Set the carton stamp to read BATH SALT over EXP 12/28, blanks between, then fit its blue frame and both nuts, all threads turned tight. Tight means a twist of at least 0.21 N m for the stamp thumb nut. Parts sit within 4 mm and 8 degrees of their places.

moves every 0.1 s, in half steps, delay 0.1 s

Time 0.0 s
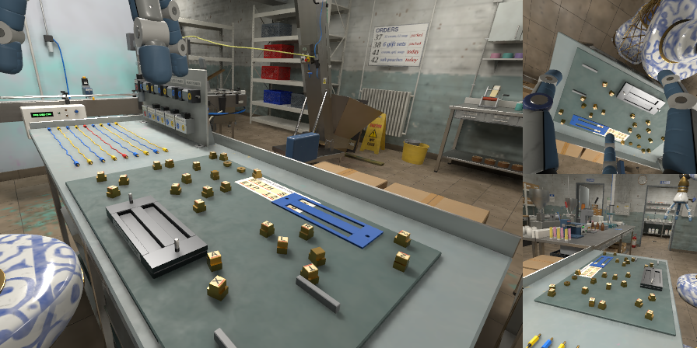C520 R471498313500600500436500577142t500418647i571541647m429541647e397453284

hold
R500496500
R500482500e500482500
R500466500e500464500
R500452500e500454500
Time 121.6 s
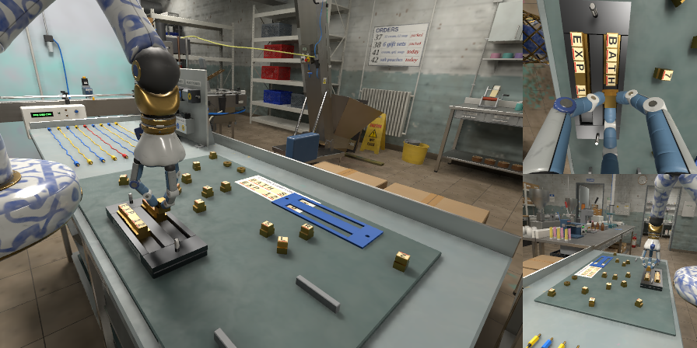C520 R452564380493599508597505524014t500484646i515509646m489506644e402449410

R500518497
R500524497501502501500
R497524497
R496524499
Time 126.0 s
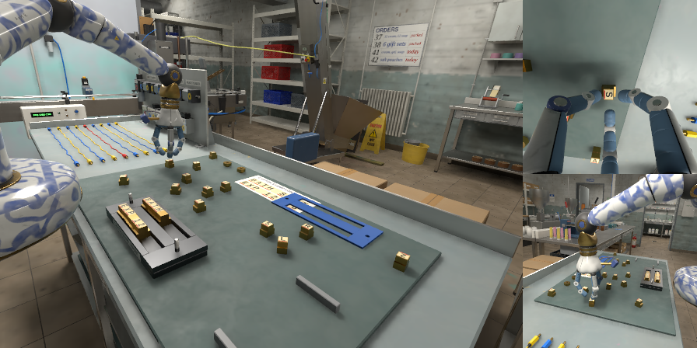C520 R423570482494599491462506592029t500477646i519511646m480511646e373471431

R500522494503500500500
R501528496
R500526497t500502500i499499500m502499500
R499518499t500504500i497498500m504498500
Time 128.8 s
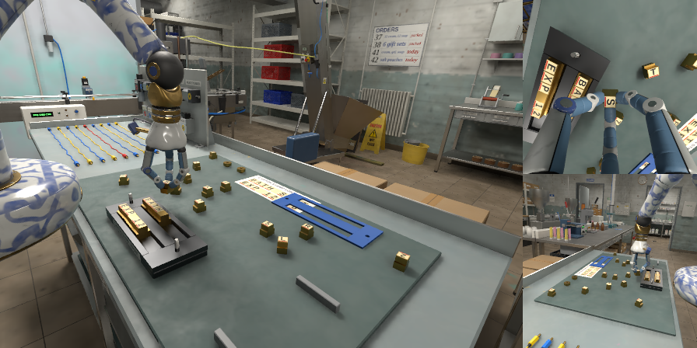C520 R449565400492600505581503558015t500483646i515509646m489507645e392448413

R534500382499554501500
R528500399497546503500
R519500429499532501500e558530501
R511500455499520501500e540528508
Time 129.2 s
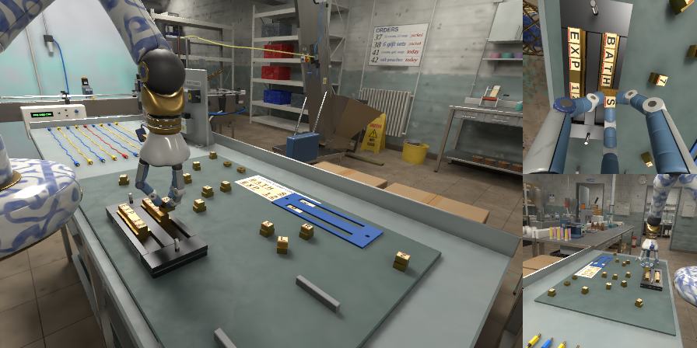C520 R455565379493599508596505529015t500483646i515509646m489507645e405450408

R502500477i491491494m506496496e523524511
hold
hold
hold
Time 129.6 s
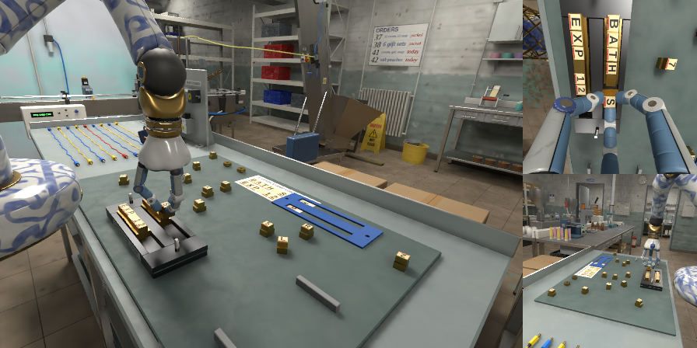C520 R456565377492599508597506525015t500483646i515508646m489506645e407451408

R500508500497502500500
R500514500497504500500
R499520501497504500500
R497524500
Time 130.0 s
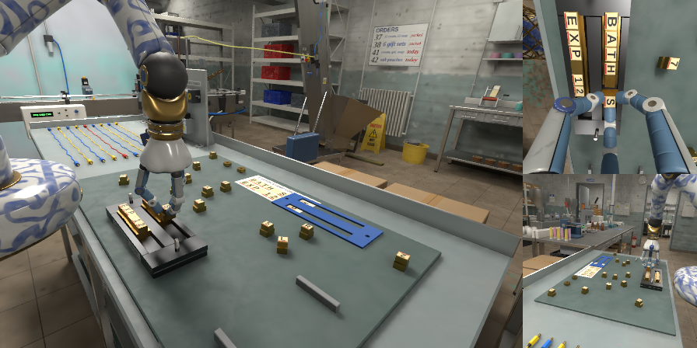C520 R456567377492600506597506523015t500483646i515508646m489506645e408453410

R496524499
R497522497
R497518497
R497514500t500509496i491492495m505496497
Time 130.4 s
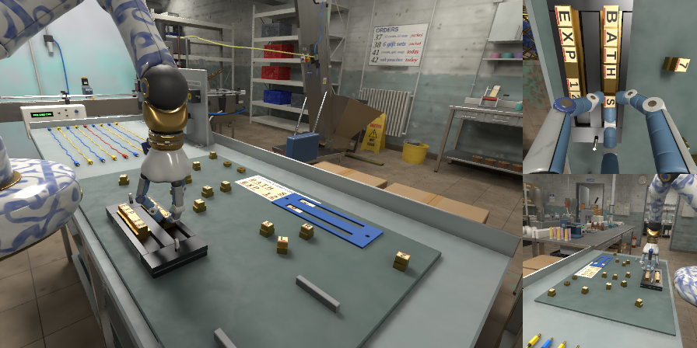C520 R456572377492600506597506523015t500483646i515508646m489506645e411455410

R496508501
R496504501t500507497i494494496m504497498
Rt500502499i498498499m501499499
R497502500t500499500i501500500m500501500
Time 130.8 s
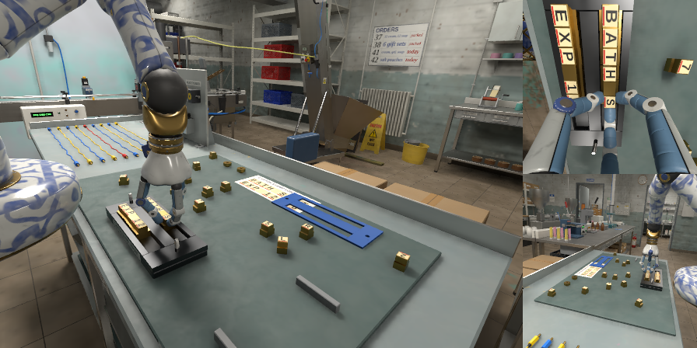C520 R456572378492600506597506523015t500483646i515509646m489506645e411455410

Rt500499500i501500500m499501500
Rt500498500i502501500m499501500
Rt500498500i502501500m498501500
R499500496t500496500i504502500m497502500
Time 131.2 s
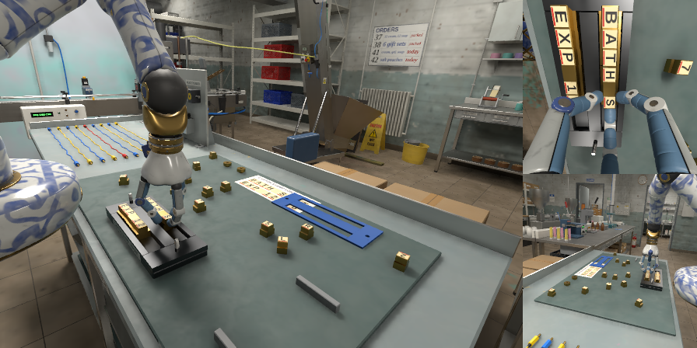C520 R456572378492600506597506523020t500480647i517510646m487508645e411455411

R499500496i503501500m497502500
Ri501500500m497502500
R499498499i501500501m496502501
R499486499i501501501
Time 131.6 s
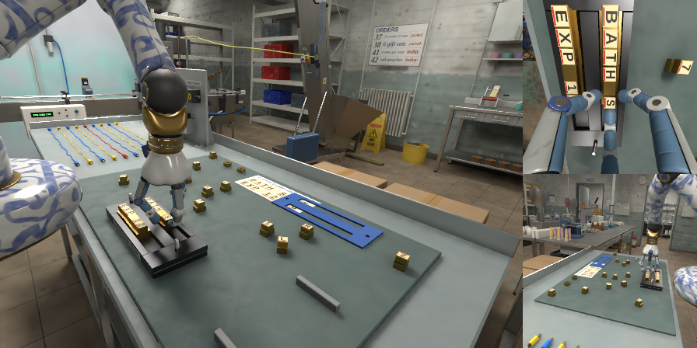C520 R456572378492600506597506523027t500477647i519511646m483510645e410455410

R497474500500502500500m497501501e490508513
R496476513500508500500m498501501
R495484531499516499500
R492494562499532499500
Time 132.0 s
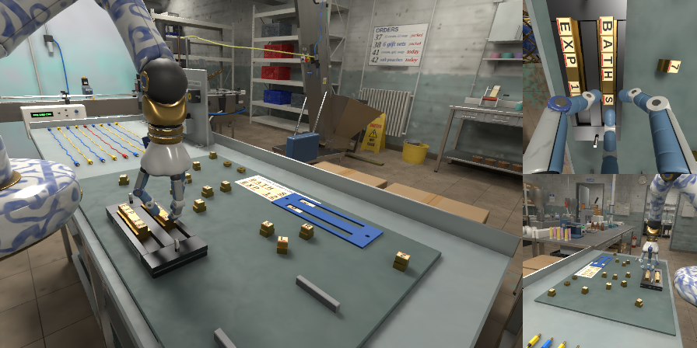C520 R455568381493600506598506517029t500477647i520511647m481511646e405453412

R490498591499546499500
R488500613497558497500e433542560
R486500629499564496500e426550562
R485500633499568496500e430552555
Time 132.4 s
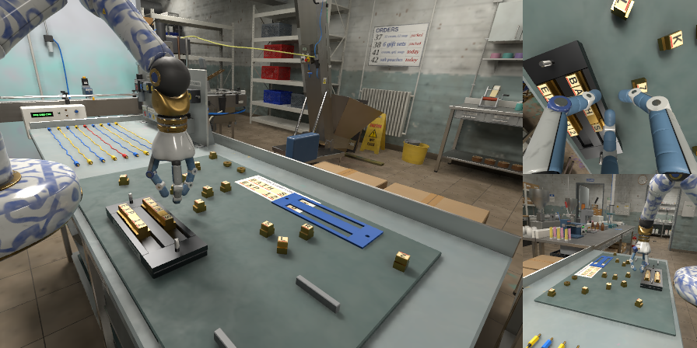C520 R453567403496600505598505478029t500477647i520511647m481511647e390457421

R486500635500570497500e438554546
R486500635503570497500e447558540
R485500636504570496500e455562537
R486502635504568496500e465564536
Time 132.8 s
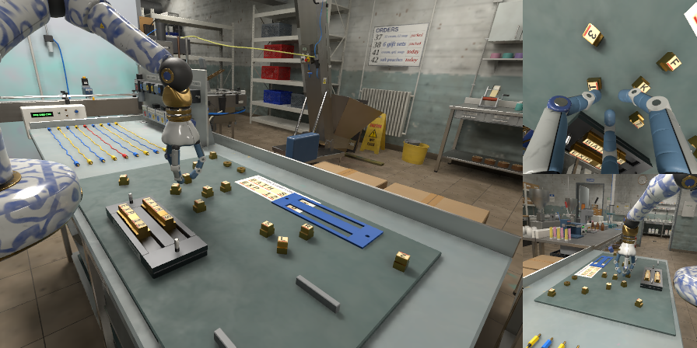C520 R451567431501600505575503434029t500477647i520511647m481511647e374466428

R486504635504568496500e478568534
R486506632506568497500e489572531
R486508632506568497500e502574530
R488510619506562497500e513572527
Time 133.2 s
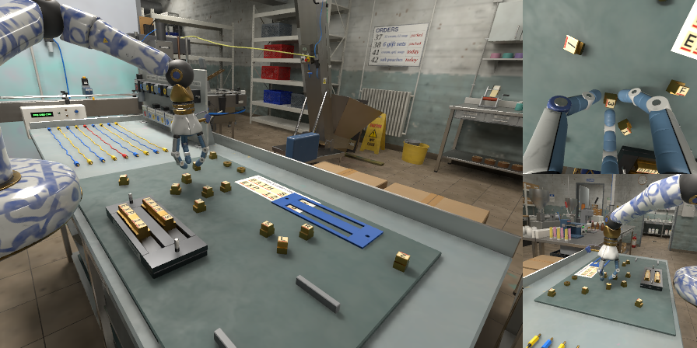C520 R448568459506600505536502407029t500477647i520511647m481511647e367478433

R490510602507554496500
R494508572507540498500
R496504544506524500500
R499502518504512499500
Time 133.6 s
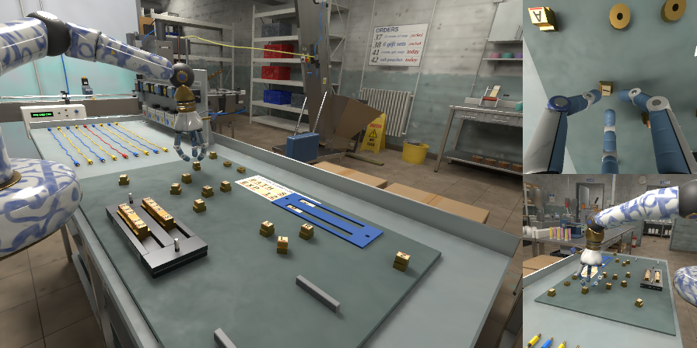C520 R446570476508600505507505400029t500477647i520511647m481511647e367485436

hold
R500500497
hold
hold
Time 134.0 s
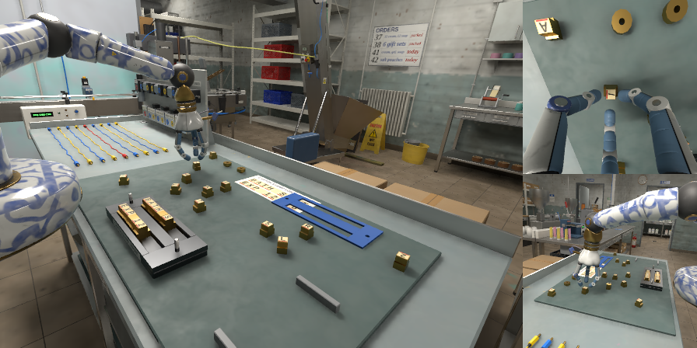C520 R446570477509599506505506400029t500477647i520511647m481511647e367485436

hold
R497512497500500500500
R499522496
R499528496
R497526497t500503500i497499500m502499500
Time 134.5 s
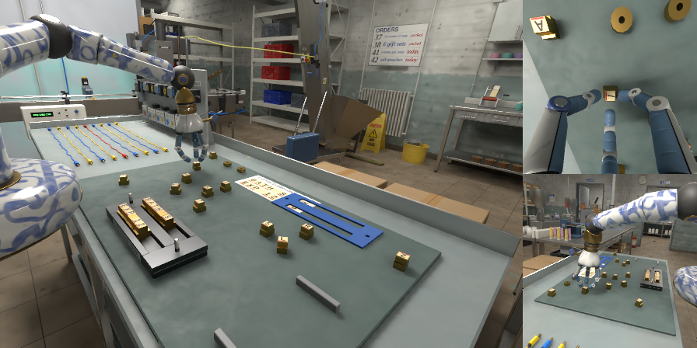C520 R446573476509599506505505400029t500477647i520511647m481511647e367487436

R497520497t500505500i496497500m504498500
R497512497t500505500i495497500
Rt500505500i495497500m504497500
Rt500501500i499499500m501499500
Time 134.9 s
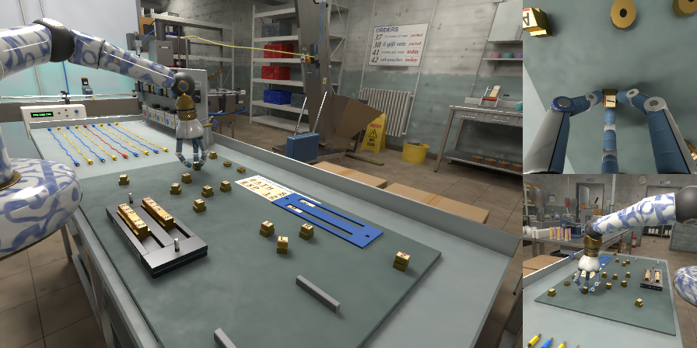C520 R446576476509599506505506400021t500482647i516509647m484510647e368488437

Rt500504498i495497497m504498498
R499502499t500507496i491495495m508496496
R499498499t500509496i489494494m509495495
R497484497e523516505
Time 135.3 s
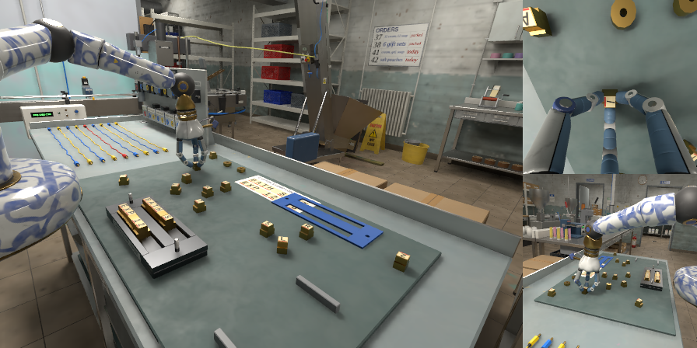C520 R446576477509599506505505400015t500483646i514509646m488507645e368488437

R497466494i492493496m505497498
R498448484500496500500t500505498i494493497m503498499
R500440469499488501500m504498498
R501456439499474501500t500507497i492492495m505497497
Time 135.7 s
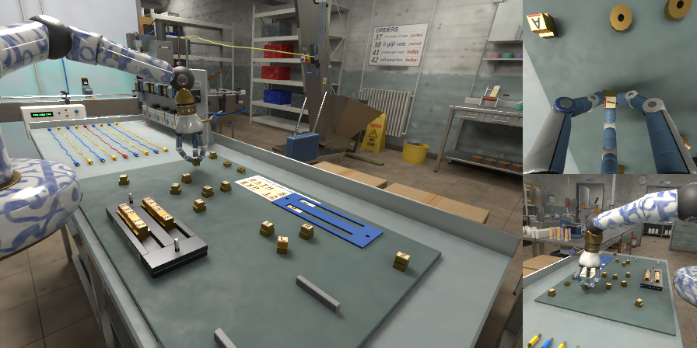C520 R446568475509599506508505400015t500483646i514509646m488507645e366482435

R500480411497462500500i491492495m506497497e515474493
R501496387496450501500t500508496i490491494e520474491
R502500371496442501500m506497497e532468490
R504500361497440503500i491491494e544462487
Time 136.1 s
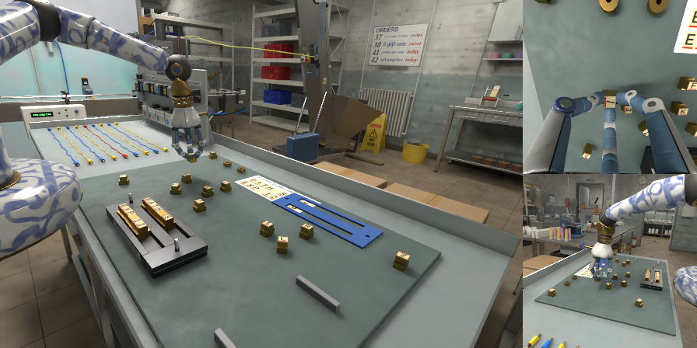C520 R447564459506600507531504405015t500483646i514509646m489506645e365475432

R502500360497440503500
R502502360496438501500
R504502361497438500500e568470482
R504500361499440501500e575474480
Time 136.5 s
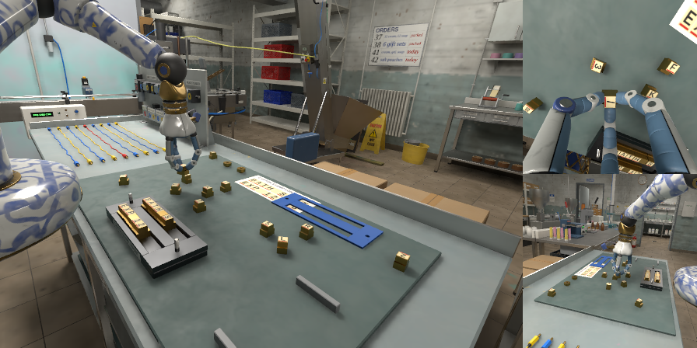C520 R448564428501600508572504431015t500483646i514509646m489506644e374460425

R504500361499440501500e583476478
R504500361500438500500e590480473
R504500361501438501500e596484470
R504500359501440501500e600490463
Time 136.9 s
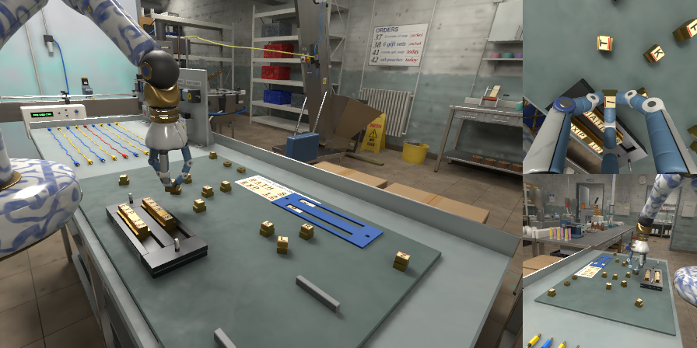C520 R449564400497600509595505468015t500483646i514509646m489506644e389452417

R505500360501440501500e603494457
R504500373503446500500e594500458
R503500391503452500500i492490495
R502502421500466500500
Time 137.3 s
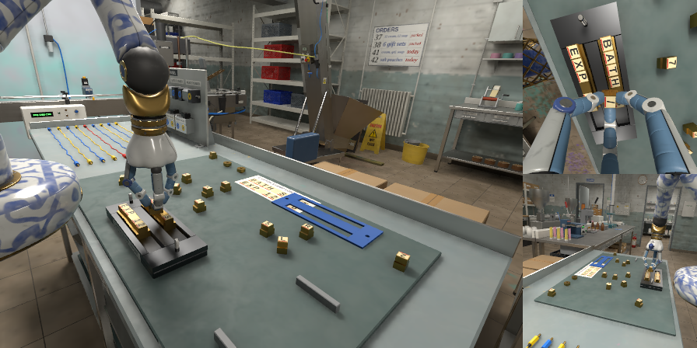C520 R449564374493599510599506508015t500483646i514509646m489506644e407448405

R502500446499478499500
R501500473
hold
R497502497499500501500
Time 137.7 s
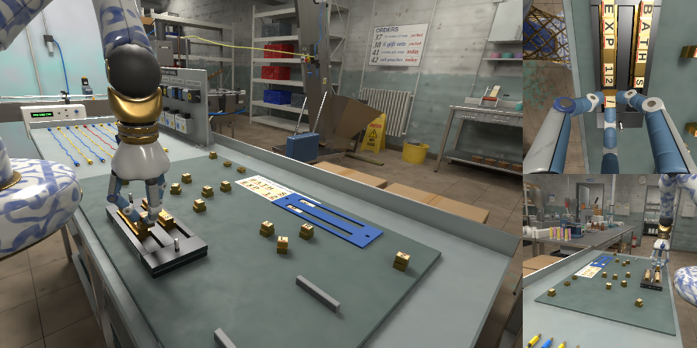C520 R450564365492599509597505522015t500483646i515508646m490506644e411447401

hold
hold
R499508496503502500500
R497516494506506500500
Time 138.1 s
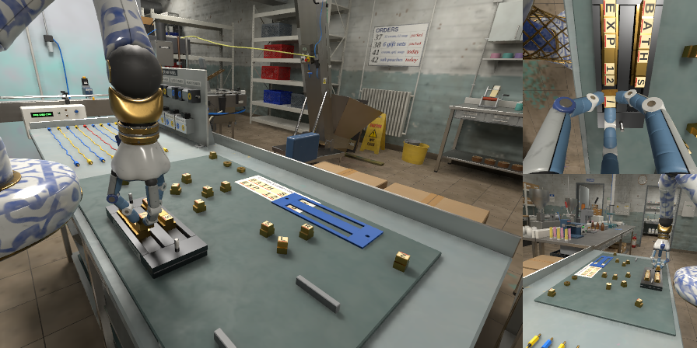C520 R450564365492599509597506522015t500483646i515508646m490506644e412448401

R496522496
R496524499
R497524500501500499500
R499522499
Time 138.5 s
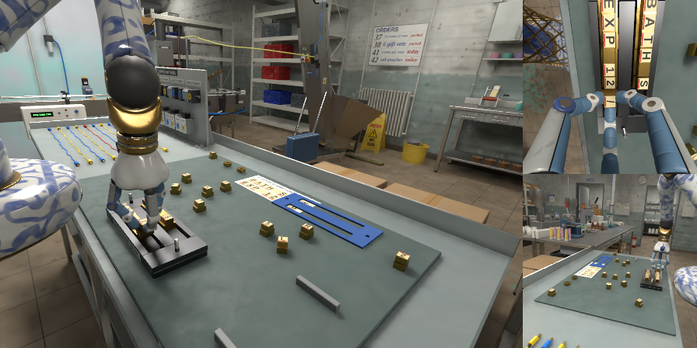C520 R450568364492599512598506520015t500483646i515508646m490506644e415449400

R497518497
R496514499
R497508500i490491494m504497498
R497504500t500507497i493493495m503498498
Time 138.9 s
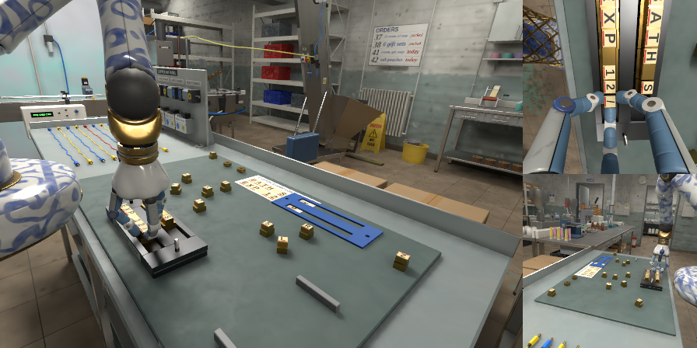C520 R449572365492599512598506520015t500483646i515508646m490506644e418451400

Rt500502499i498498499m501499499
Rt500499500i501500500m500501500
Rt500499500i501500500m499501500
Rt500498500i502501500m498501500
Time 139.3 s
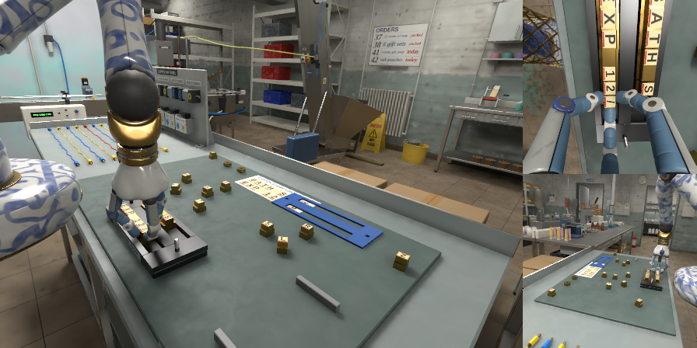C520 R449572365492599512598505520017t500482646i516509646m489507644e418451400

Rt500498500i502501500m498501500
R499500496t500496500i504502500m497502500
Ri503501500
R500498497t500498500i502501500m496502501
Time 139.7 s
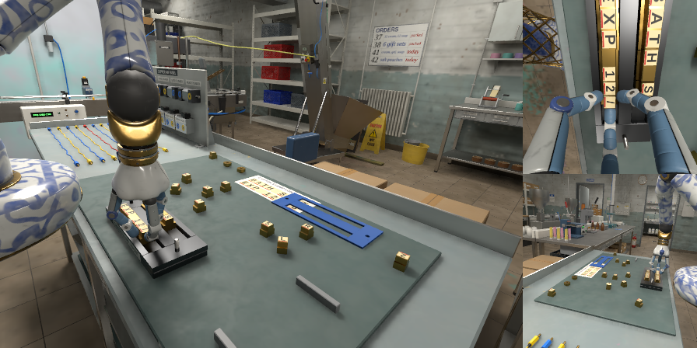C520 R449572365492599512598505520023t500478646i519510646m486508644e418451400

R499484499m495502502e492508517
R499468499500502500500e480500517
R510450498497512500500m497502501e472494517
R525442497496526501500e475500520
